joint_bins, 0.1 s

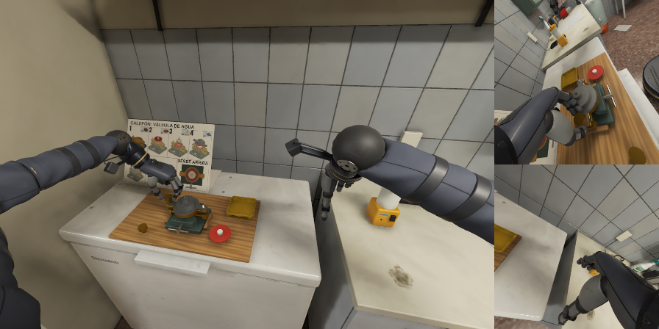R joints 92 17 -75 98 -123 97 -106, 560 5 222, 0 0 -100, 100 0 0, 96, tips 15 -12 123, 21 106 124, 4 106 125, -13 107 122, -28 104 102. L joints 105 79 -110 75 129 -72 -72, 495 492 119, 0 1 -100, -49 87 1, 29, tips 15 -25 124, 24 -69 125, 6 -69 126, -10 -41 66, -21 -39 60. Torso joints 670. Base. Camera 132 37 555, 78 34 -52, 40 -92 0

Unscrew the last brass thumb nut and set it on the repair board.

128 128 128 128 128 128 128 255 128 128 128 128 128 128 128 128 128 128 128 128 128 128 128 122 114 130 108 132 103 91 74 128 128 128 128 128 128 128 128 128 128 128 128 128 128 128 128 128 128 128
